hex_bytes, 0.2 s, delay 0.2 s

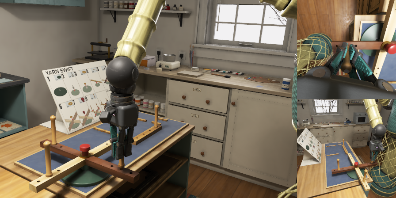R -63 387 770, 1 100 0, -66 0 75, 8. Base. Camera 525, 1 28 96, 100 -4 0

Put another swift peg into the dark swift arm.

80080083F800800800FFF800800800
